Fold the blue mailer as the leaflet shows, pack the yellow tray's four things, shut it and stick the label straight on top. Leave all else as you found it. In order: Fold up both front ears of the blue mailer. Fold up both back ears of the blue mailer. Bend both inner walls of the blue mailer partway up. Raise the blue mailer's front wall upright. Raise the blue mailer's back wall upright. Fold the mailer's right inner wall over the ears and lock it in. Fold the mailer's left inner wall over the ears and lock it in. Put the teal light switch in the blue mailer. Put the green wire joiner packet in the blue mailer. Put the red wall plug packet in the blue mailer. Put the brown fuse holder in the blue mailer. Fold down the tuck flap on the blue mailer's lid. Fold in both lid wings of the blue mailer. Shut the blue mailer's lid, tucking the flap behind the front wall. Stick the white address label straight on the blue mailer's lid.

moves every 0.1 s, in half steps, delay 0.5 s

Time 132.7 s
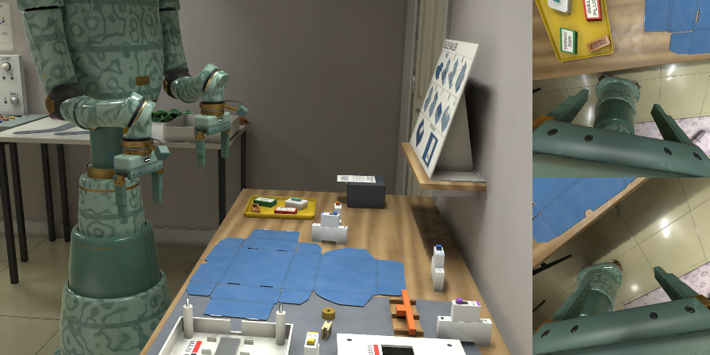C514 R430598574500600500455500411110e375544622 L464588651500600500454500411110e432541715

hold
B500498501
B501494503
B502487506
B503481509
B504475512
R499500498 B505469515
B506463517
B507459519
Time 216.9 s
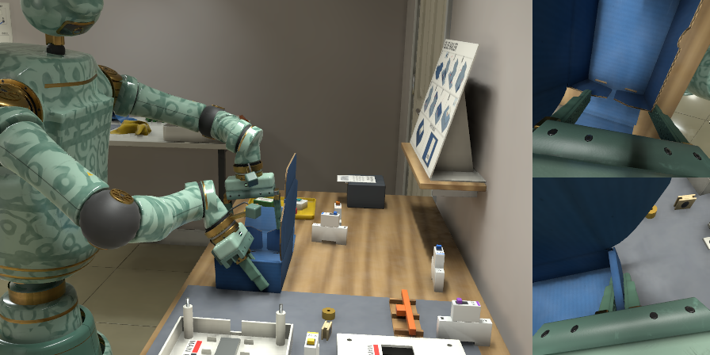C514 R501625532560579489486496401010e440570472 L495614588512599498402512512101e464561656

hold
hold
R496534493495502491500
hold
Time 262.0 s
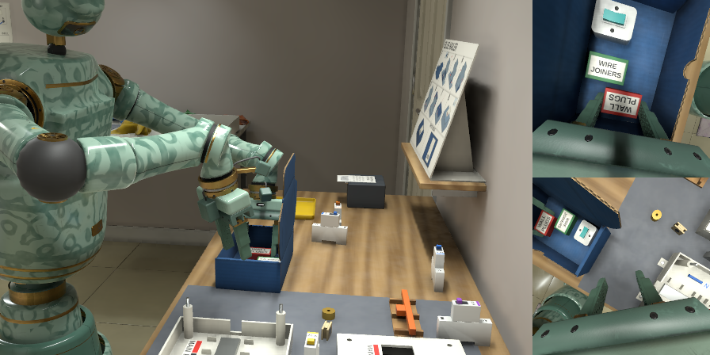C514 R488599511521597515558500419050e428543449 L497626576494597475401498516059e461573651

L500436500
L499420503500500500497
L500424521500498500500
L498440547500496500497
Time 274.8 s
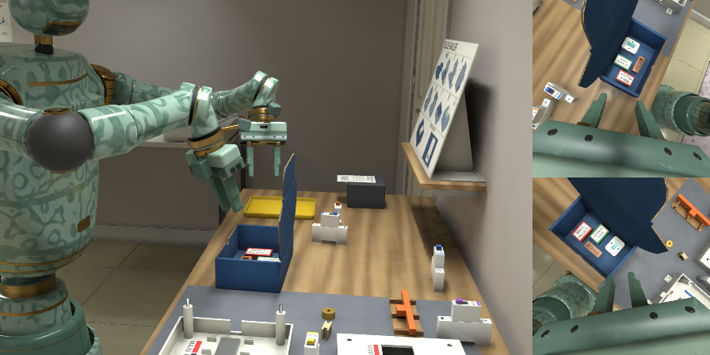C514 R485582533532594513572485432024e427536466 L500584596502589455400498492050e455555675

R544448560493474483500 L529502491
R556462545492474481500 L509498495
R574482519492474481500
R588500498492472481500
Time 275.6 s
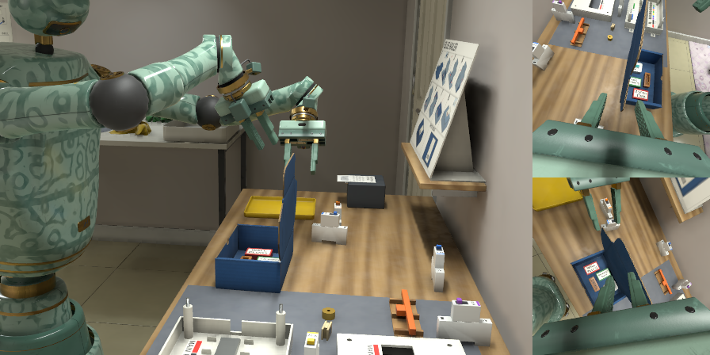C514 R504557563549586517585458467024e442526492 L520580592492576436401504516050e462555659

hold
hold
R503508496499500503497 L486522483500500504500
R509516495501498506496 L474546462501500506495
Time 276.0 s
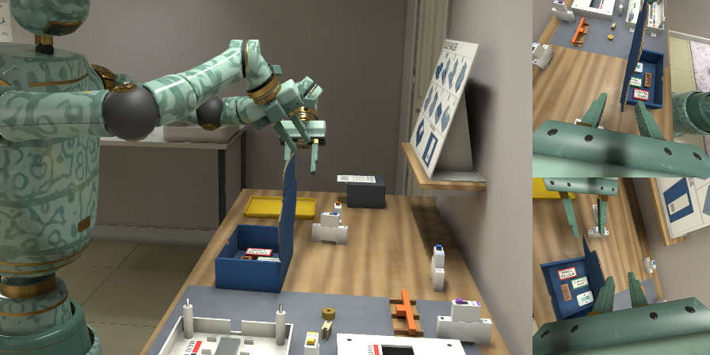C514 R521558562554581522584448485024e444532498 L520581592493577436401504516050e461555659

R511520496502498508500 L478560448500500504500
R509518495502500508500 L487562448501500502490
R504518498501500506500 L492552456500500500500
R498518501500500504500 L493536467499500498481
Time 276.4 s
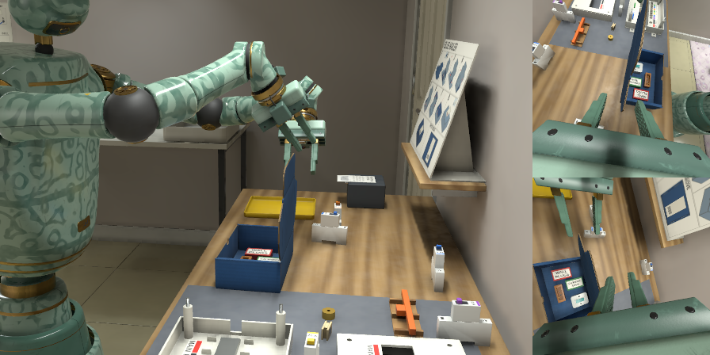C514 R522558562555580522583447486024e444532498 L520580592493577436401504516050e461555659

R494518501500500504500 L496518484
R485518501501500506504 L497504495499500498484
R454514507501500511500 L496500502499500494500
R423512513501500515512 L492500502499500489500
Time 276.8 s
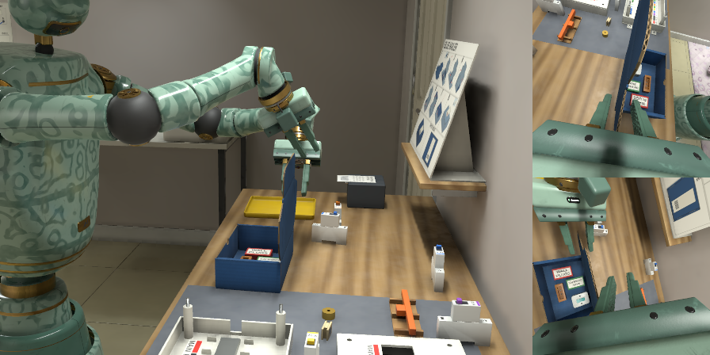C514 R525562561550583524586452486020e445534501 L516593582490577437401500516035e461562654

R426518511502500517500 L490500503497500486500
R441530509504500520506 L493500504497498486500
R458542507504498523500 L496500505498498488500
R471552505503498521500 L497500504500498491500
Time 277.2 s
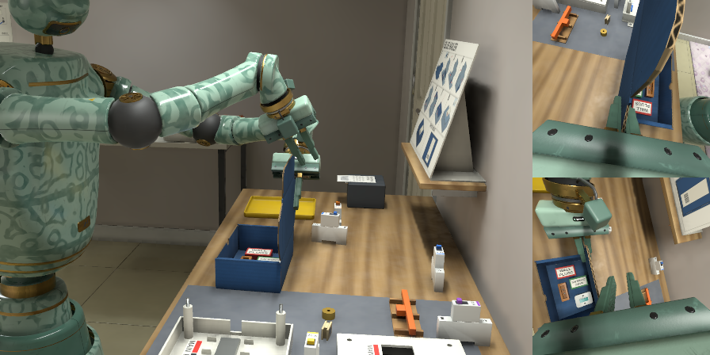C514 R523566561547585524588455486024e445536501 L516598578490577436401501516003e460565651

R483556502502500520500 L499500503500498496500
R495554498501500518500
R502548499
R505544497500500504497
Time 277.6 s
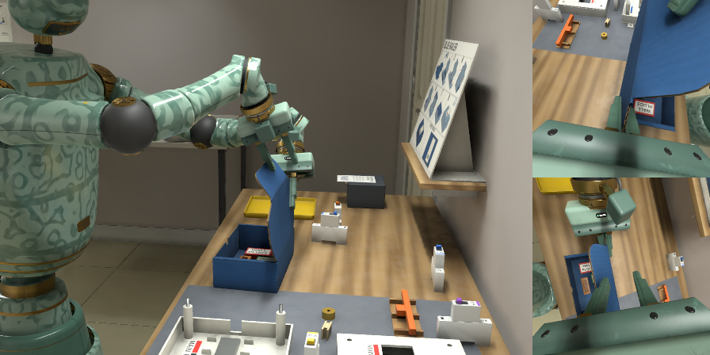C514 R509571564537589526593466484040e443537495 L514598578499576435402513517003e457568656

R510536497
R514528497500500500492 L501498502500498500500
R517520498
R517512498499500498489
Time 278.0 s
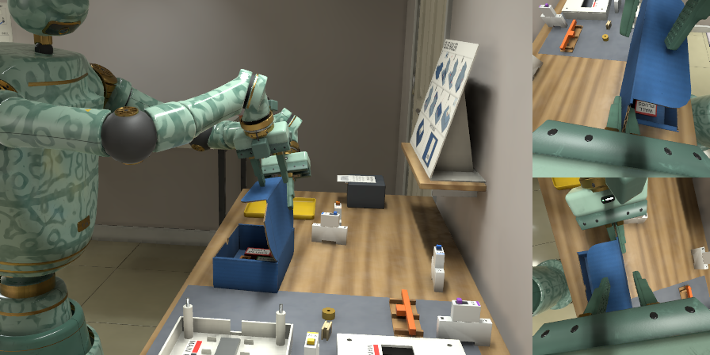C514 R505580564523593528597480484041e444542497 L513598578503575434403518517003e456570659

R514506497
R510502497
hold
R504500498
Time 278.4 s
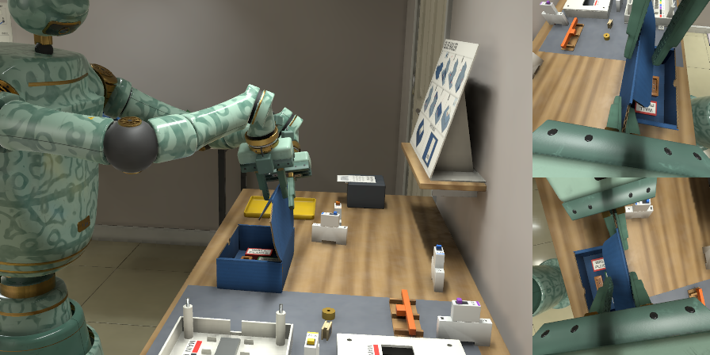C514 R507588564521594528597483484030e444546498 L513598578503576435403517515003e456570659

hold
R504500498499500498491
hold
hold
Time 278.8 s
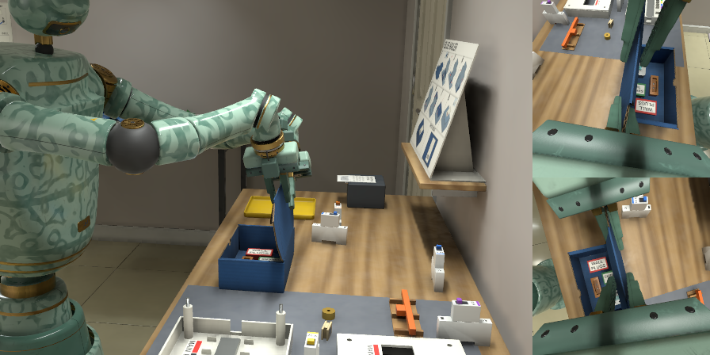C514 R509590564521594528597483485019e444546500 L514598578503576435403517515002e456570659

R502498499499500498497
hold
hold
R500498500
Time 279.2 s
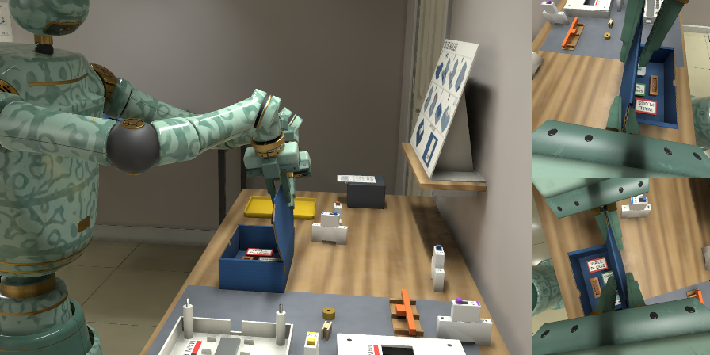C514 R510590563521594528597483485011e444547500 L514598578503576435403517515003e456569659

R496496500
R489490501500502500519
R486478503501500502500 L500500500502500504500
R486464503502498504536 L504502503503500505500
R491454500501500506500 L502498499500502504500
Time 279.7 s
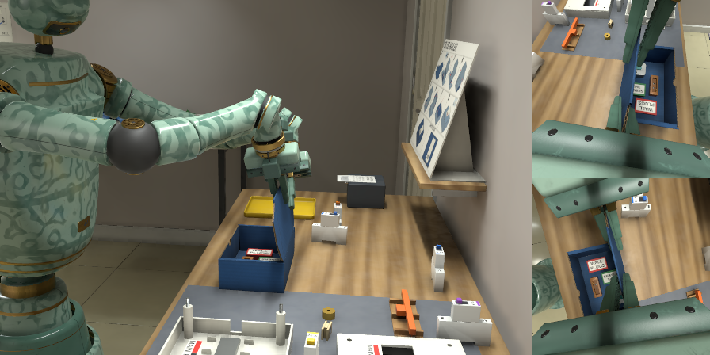C514 R510590563521594528597483485008e444546500 L514598578504576435403518515002e456570659

R496452497501500506506 L502498499501500506500
R500458479500500504500 L504498498500500509500
R498466455500500504500 L504498500501500511528
R497474427
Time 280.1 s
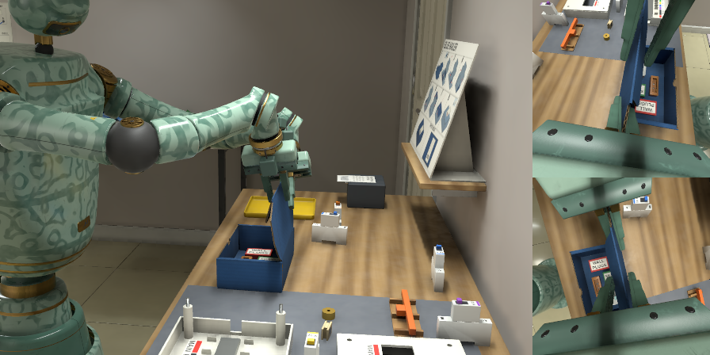C514 R508588564520594528597484485027e444545499 L514598578502576435402516515002e456569658

R496484404502500504496 L501498502501500502533
R493492392500500504500e473494433 L502490517
R493500390500500504492 L504482537
R495510403505500502500 L506474556
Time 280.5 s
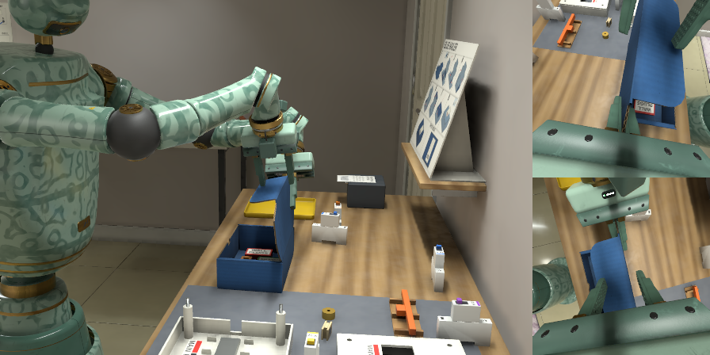C514 R507578562516594528598488485052e444540499 L514598578497576435402510516002e458568656

R497522420512498500500 L507470567
R499530444520498498500 L507472560
R500538462529498495500 L505478547
R501544472534498495500 L502488524
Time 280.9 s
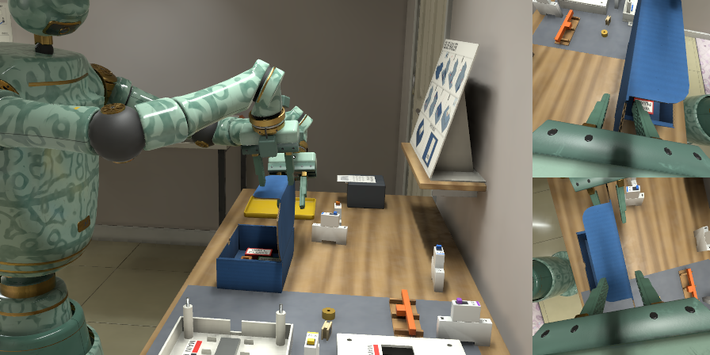C514 R506575542514595529598491484048e440538486 L515597580495577436402507516040e459566655

R502544474531498494500
R502538478527498495500 L500500500
R500530484520500496500
R500516491511500499500
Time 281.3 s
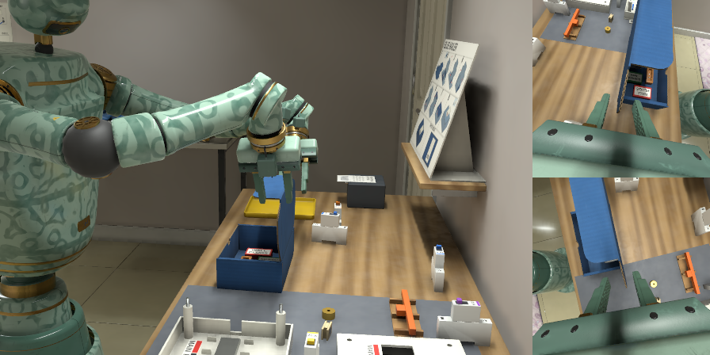C514 R506579525513592538599492485040e433543475 L517591593495577436402507516040e458563663

hold
hold
R498498501500500500500
R498500505 L497502499
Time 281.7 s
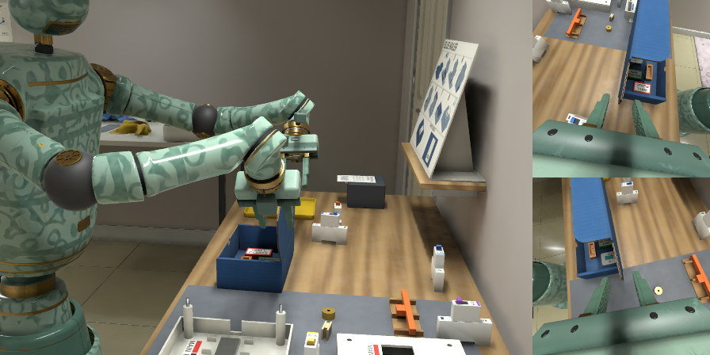C514 R506588519515580559599492485040e428555470 L517590596495577436402507516040e457562665

R500516521501500502500 L498516488498498501500
R503530535502498504500 L497530479499498503500
R503522526 L498524483501498502500
R500506509
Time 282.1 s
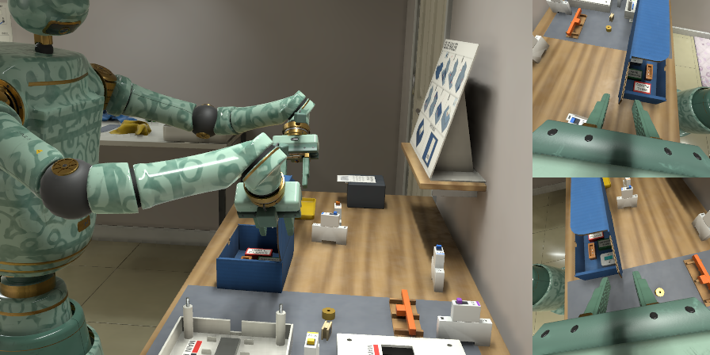C514 R506591518516577562599493484040e427557470 L517590596495577436402507516040e457562664

hold
R497498499500500500480 L498498501500500500480
hold
hold
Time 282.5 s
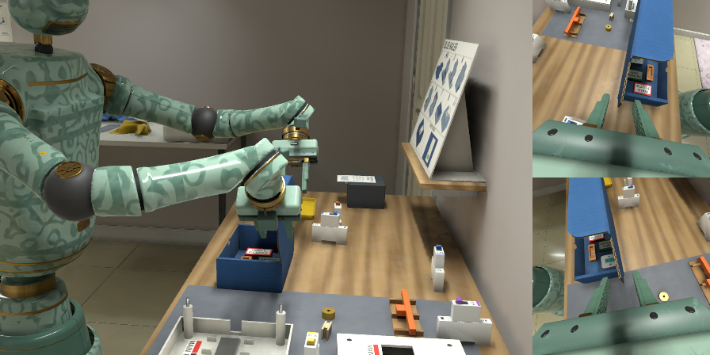C514 R506594522514576563599494485040e428559473 L517594593495576436401506515040e457564663

hold
R498498501500500500480 L498498501500500500480
hold
R498500501499504498500 L498498501500498500500
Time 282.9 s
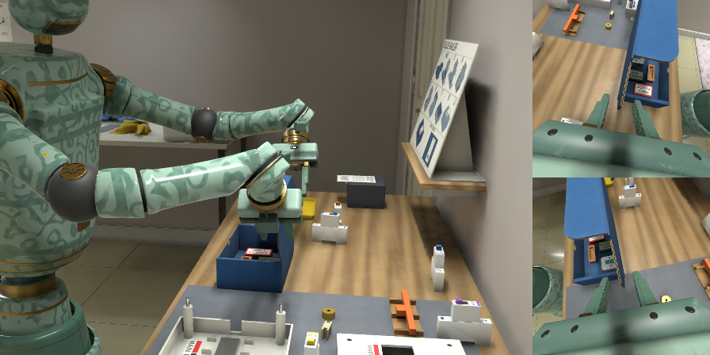C514 R507595523514576563599494485032e428559473 L517595592495577436401506515032e457564662

R492500502501516497500 L494498501499484498500
R486500503501528497500 L487500500496470497500
R482500505503534496500 L482500501496464497500
R482500505503536496500 L481500499495464496500
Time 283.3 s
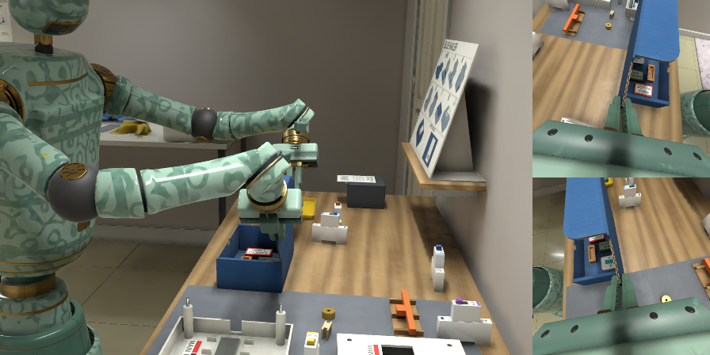C514 R507595523514576563599494485002e428559473 L517595593495577436401506515002e457564662

R485500506502536495500 L481500499495464496500
R485502506503536496500e468500470 L481500499495466496500
R483502507503536496500 L482502496494466497500
R483502507503536496500 L484500495494464497500
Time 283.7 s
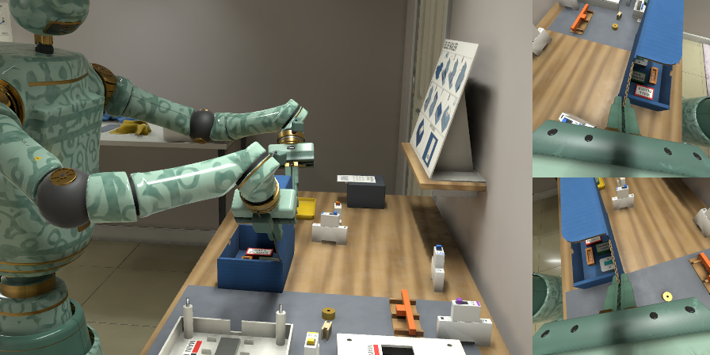C514 R505595523522576562596493474002e424561469 L516595593503576435400507503002e454567667

R487502509503536496500 L484500495494464497500
R487504509503536496500 L483502493494466497500
R488506511503536496500 L485502492493466495500
R490504510504536495500 L486502492493466495500
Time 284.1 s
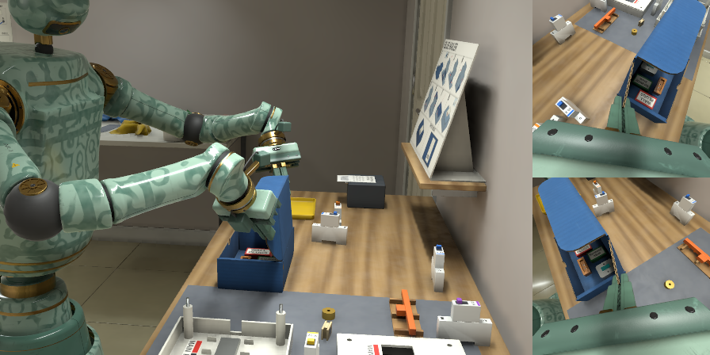C514 R502595525541573554585491448002e415562461 L512595593524574437404510475002e448570676

R490506510504536495500 L485502490493466495500
R491506512504534495500 L485502490491466496500
R492506514504534495500 L487502489491466496500
R492506514506536494500 L489504488491466496500
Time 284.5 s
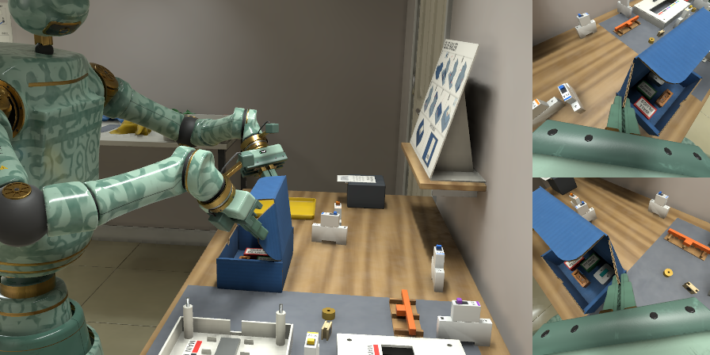C514 R499596527558570543567489427002e410564458 L508596591543571443415511449002e444573680

R493506513506536494500 L489504488491466496500
R494506515506534494500 L489504488491466496500
R496506514507534496500 L491504487491466496500
R496506514509534495500 L492504486489466497500
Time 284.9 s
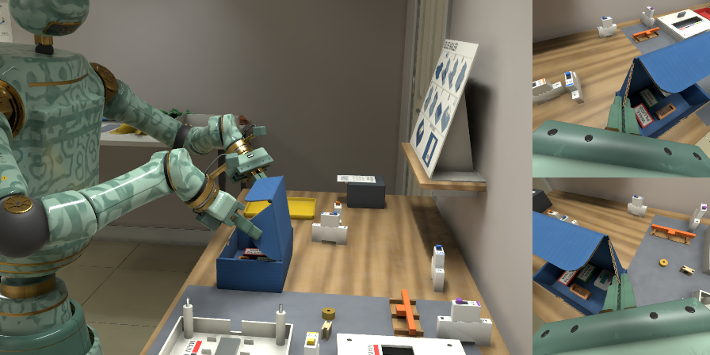C514 R496597529571565527544490411002e409569460 L505597590560566454432511427002e441579677

R497506515508534493500 L492504486488466495500
R497508515508534493500 L492504486488468495500
R496510514508532489500 L491506487488470491500
R493514513508528485500 L489510488487472484500
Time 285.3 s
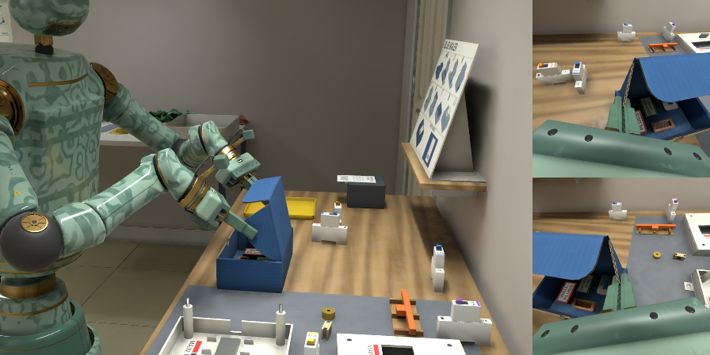C514 R495597532579560510517493402002e411578468 L503597587573561468455508411002e439588668

R491518509504518477500 L489514492489482479500e479514495
R489522506499508473500 L487518498490494474500e486504524
R490522503496502472500 L488520500494500472500e485502531
R490524503495500471500 L488520500494500469500e485502526
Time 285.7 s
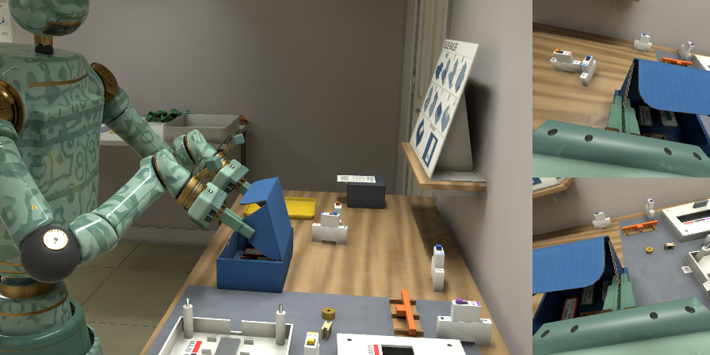C514 R494598535583555491490499400002e413588480 L501598585581556485480502402002e435597655

R492522502495500473500 L488520500495500473500
R492520502495500478500 L491518500494502476500
R496514500498500488500 L493510499497502486500
L497504499498502496500
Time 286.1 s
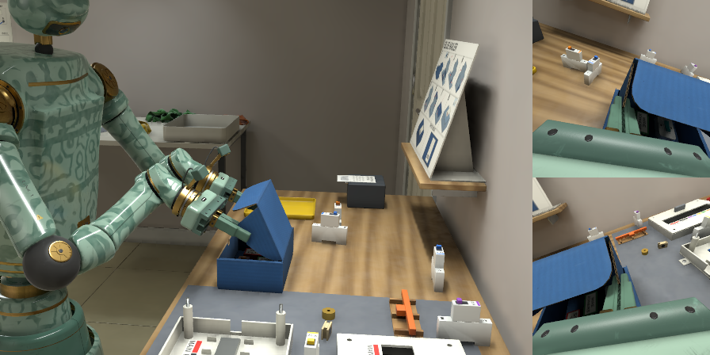C514 R492601537589540480476505403002e410594486 L499601583591541494495496400002e430601653

R500504500499500503500 L499500498
hold
R500502500499500503522
Re505496497
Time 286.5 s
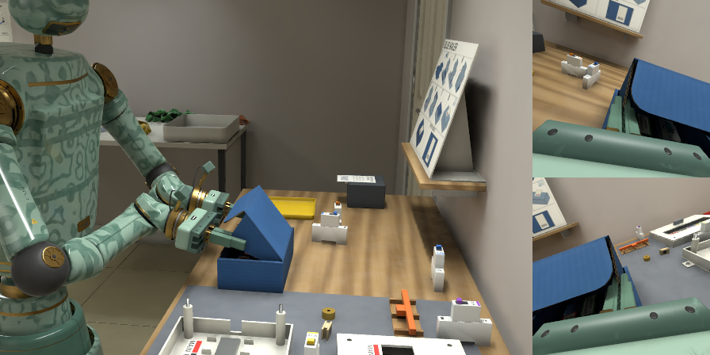C514 R490605538596519479477508403002e406596484 L497605583598519493494494400002e427602657

R495500496
R468498495
R440496494500500500494
R429496479e456504469
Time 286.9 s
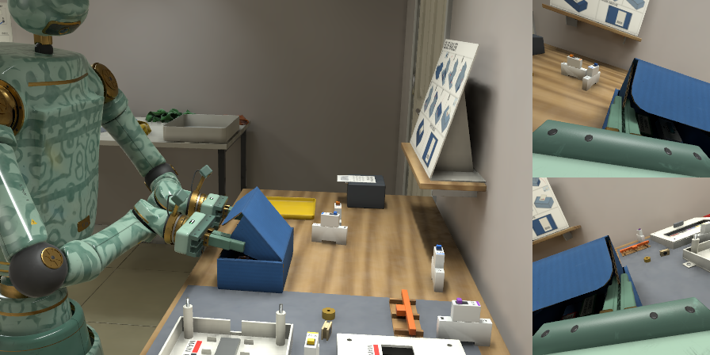C514 R490605538596517479478508403004e405596484 L497606583598517493494494400002e427602657

R437496464498500501500e457490455
R466496464501494506500
R498498471502488512500
R515498474502482517500
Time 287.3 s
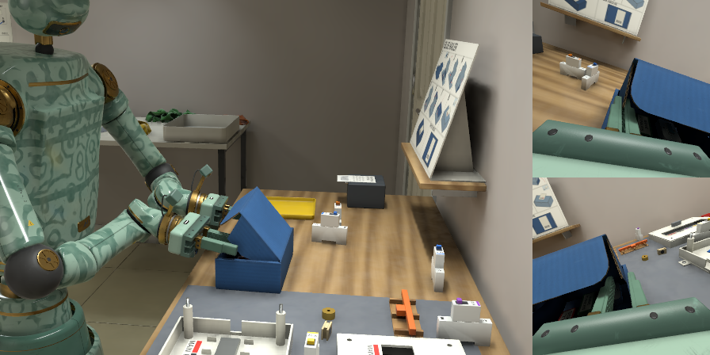C514 R485606537596518479478507403024e404596483 L497606583598517492493493400002e427602658

R519494472505476522532
R520490473504474525500
R516488480502472524500
R513486491498470522500
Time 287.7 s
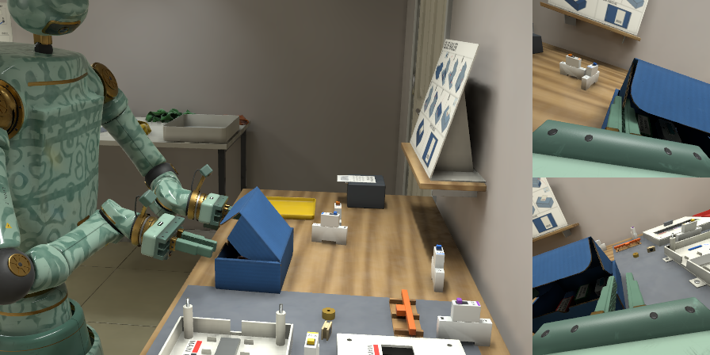C514 R475605530596521483481507402018e395595474 L497606583598517492493494400002e427601658

R511484496494470519500e511432462
R510480501494470519500e513434470
R509478504493470520500e513438477
R510478506492470518500e514442483
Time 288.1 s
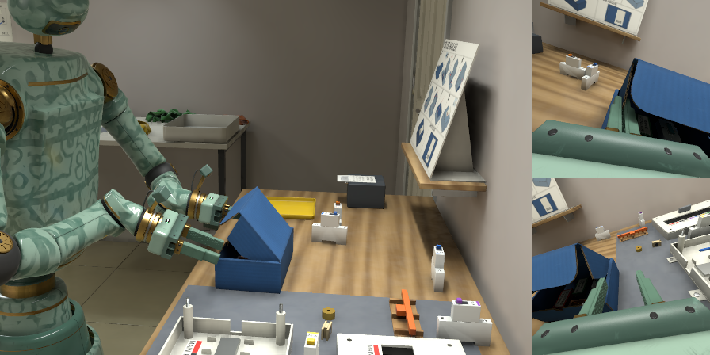C514 R479604525593537500497508400050e396582461 L497606583598517492493494400002e427601658

R509480504494470519500
R509478504494470519500
R507478505493470520500
R507480505493470520500
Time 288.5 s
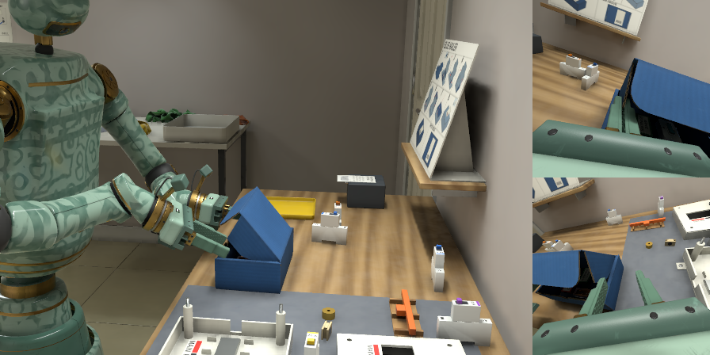C514 R482600524584551519519505402050e398567453 L497606583598517492493494400002e427602658

R507478505492470518500
R506478503492468518500
R505478504493468520500
R505478504493470520500
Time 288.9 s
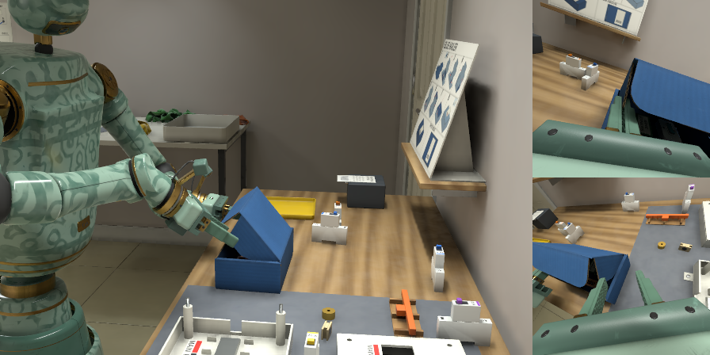C514 R484596525570563533540504408050e401555450 L497606583598517492493494400002e427601658

R504480507494470519500
R505480509494470519500
R503482510492470518505
R506482515491470516500
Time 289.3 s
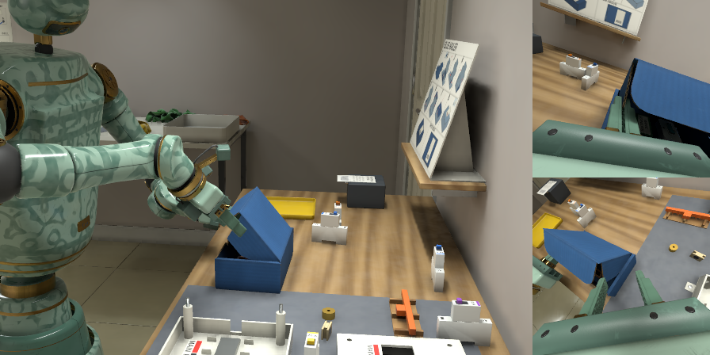C514 R485591525551574543559506420050e406545450 L497606583598517492493494400002e427601658

R511482524492468514514
R514486542490468510500
R517490557489468508513e562480564
R518494563488468507500e563480573
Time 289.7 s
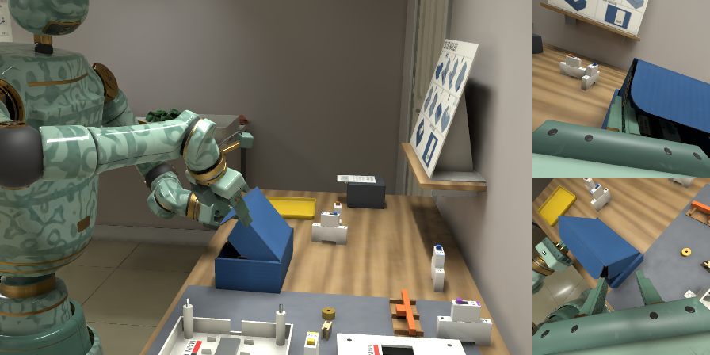C514 R487587527529582548575512434051e413540454 L497606583598517492493494400002e427601658

R517496564487468505514
R518498566487468505500
R517500564489468506506
R510514556491474509500
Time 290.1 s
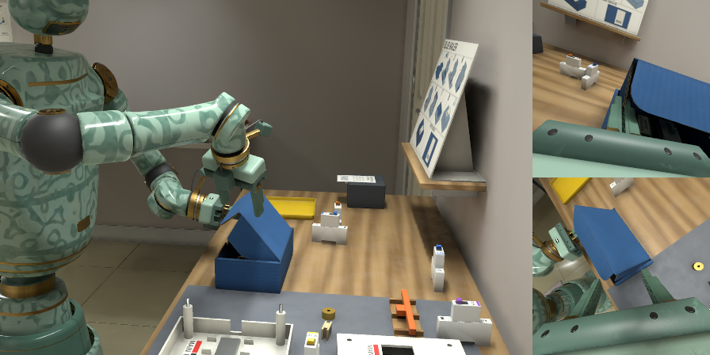C514 R490583534509588547587516454081e424537463 L497606583598517492493494400002e427601658

R503530544496482514500
R497538529500492516500
R493538517501498515500
R493524508500500509500
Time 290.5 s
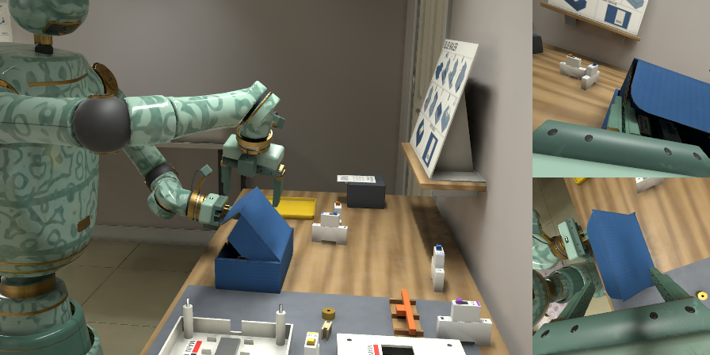C514 R494583548494592538595517475102e437534481 L497606583598517492493494400002e427602658

hold
hold
hold
hold
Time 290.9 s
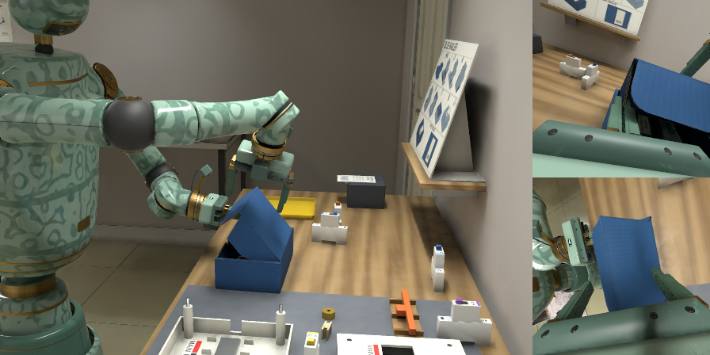C514 R494589556479592535595527486102e444536497 L497606583598517492493494400002e427602658

hold
hold
R503498501
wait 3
R491520500502502504489
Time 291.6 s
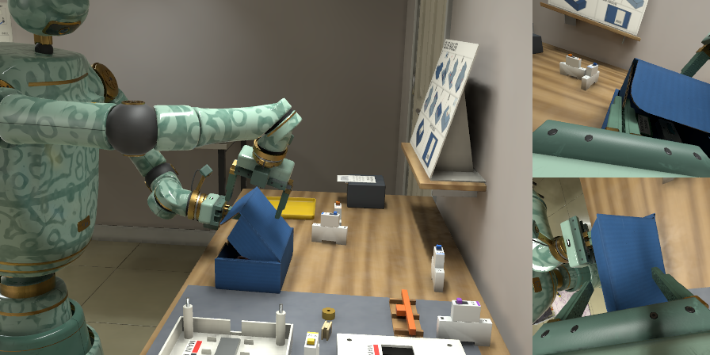C514 R494591557477591535595529486102e445538500 L497606583598517492493494400002e427602658

R486538499501502506485 L500500500500500500522
R494530497501500502500 L499500503
R501516497500500496497 L494498506
R500510500498500492500 L471496514
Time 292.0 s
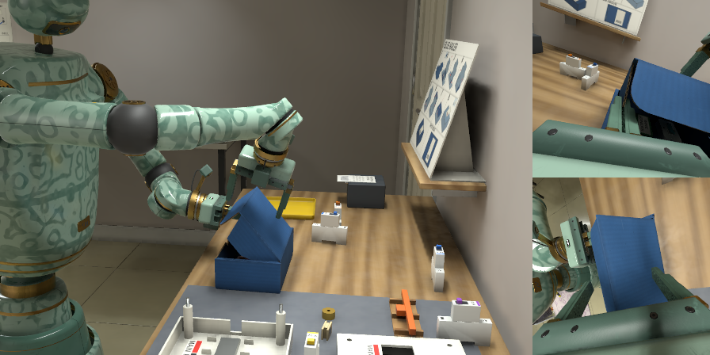C514 R494591557477591535595529486102e445538500 L497606583598517492493494400002e427602658

R500510500497500490493 L444496523500500500494
R500510500498502488500 L438496541e465502544
R498510501498502483489e494494476 L450496555498500501500e473490558
R498512501497500481500 L480496543499506507500
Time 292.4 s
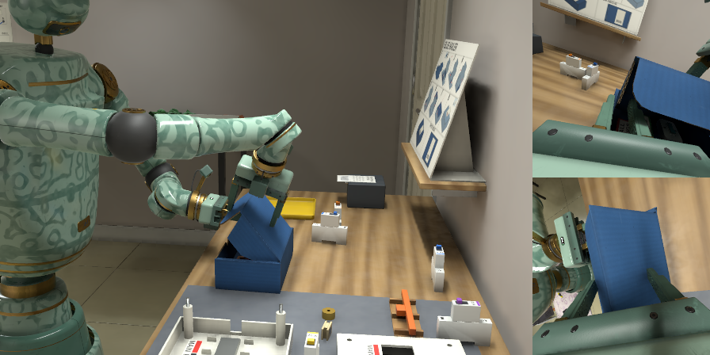C514 R493596556476590536594530486084e444542499 L497606584598517492493494400024e427601658

R497512499496500480490 L507496526502512512500
R499516498496500475491 L522498520502518517500
R499518498495500471497 L528498521503524521512
R496520500494500469500 L530496522504526523500
